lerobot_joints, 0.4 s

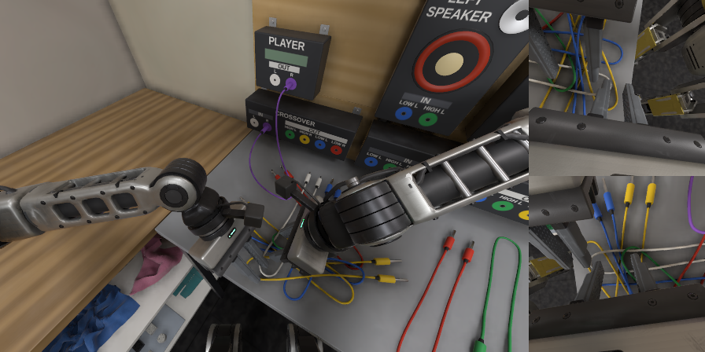R joints 94 37 -117 141 50 -53 52, 280 -34 855, 19 42 -89, 91 -42 0, 42. L joints 55 40 -78 128 85 -69 -41, 236 13 849, -30 -50 -81, -85 52 0, 20. Torso joints 374. Base. Head 0 49. Camera 118 0 1244, 66 0 -75, 0 -100 0
{"right_j1.pos": 93.8, "right_j2.pos": 36.9, "right_j3.pos": -117.4, "right_j4.pos": 141.2, "right_j5.pos": 49.6, "right_j6.pos": -53.0, "right_j7.pos": 51.6, "right_grip.pos": 38, "left_j1.pos": 55.0, "left_j2.pos": 40.3, "left_j3.pos": -78.0, "left_j4.pos": 128.2, "left_j5.pos": 85.0, "left_j6.pos": -68.7, "left_j7.pos": -41.4, "left_grip.pos": 18, "t1.pos": 373.7, "forward.pos": 0.0, "left.pos": 0.0, "turn_left.pos": 0.0, "pan.pos": 0.0, "tilt.pos": 49.0}

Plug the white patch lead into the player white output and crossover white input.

{"right_j1.pos": 93.4, "right_j2.pos": 37.4, "right_j3.pos": -118.0, "right_j4.pos": 141.4, "right_j5.pos": 48.8, "right_j6.pos": -52.7, "right_j7.pos": 51.1, "right_grip.pos": 35, "left_j1.pos": 53.4, "left_j2.pos": 39.8, "left_j3.pos": -78.9, "left_j4.pos": 124.3, "left_j5.pos": 84.6, "left_j6.pos": -67.7, "left_j7.pos": -45.1, "left_grip.pos": 13, "t1.pos": 373.6, "forward.pos": 0.0, "left.pos": 0.0, "turn_left.pos": 0.0, "pan.pos": 0.0, "tilt.pos": 48.9}
